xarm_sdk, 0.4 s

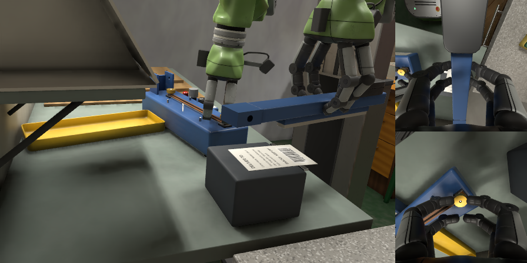R 540 193 73, 6 -5 -100, 60 80 0, 18, tips 18 -18 130, 18 16 130, -18 11 128, -18 -11 128. L 483 396 160, 0 0 -100, 1 100 0, 29, tips 18 22 146, 18 -22 146, -18 -23 146, -18 22 146. Base. Camera 926 731 292, -50 -79 -35, -85 52 5
right.set_servo_cartesian([540.2, 192.8, 72.8, -179.8, 4.8, 143.4])
right.set_gripper_position(121)
right.move_thumb(18.4, -17.6, 130.2)
right.move_index(18.4, 16.2, 130.0)
right.move_middle(-18.4, 10.7, 128.0)
right.move_ring(-18.4, -11.0, 128.1)
left.set_servo_cartesian([483.1, 395.7, 159.7, -179.9, 0.0, 179.6])
left.set_gripper_position(194)
left.move_thumb(18.0, 22.4, 145.8)
left.move_index(18.4, -22.5, 145.6)
left.move_middle(-18.4, -22.6, 145.6)
left.move_ring(-18.4, 22.2, 145.9)
base.move(0.0, 0.0, 0.0)

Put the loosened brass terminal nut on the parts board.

right.set_servo_cartesian([543.2, 208.7, 72.5, -179.8, 4.7, 198.5])
right.set_gripper_position(17)
right.move_thumb(18.4, -13.3, 128.3)
right.move_index(18.4, 8.2, 127.0)
right.move_middle(-18.4, 7.8, 127.5)
right.move_ring(-18.4, -8.8, 127.2)
left.set_servo_cartesian([483.0, 395.8, 160.8, -179.9, 0.1, 179.6])
left.set_gripper_position(96)
left.move_thumb(17.9, -10.7, 128.8)
left.move_index(19.4, 22.4, 119.5)
left.move_middle(-17.4, 23.5, 117.6)
left.move_ring(-17.4, -23.7, 117.8)
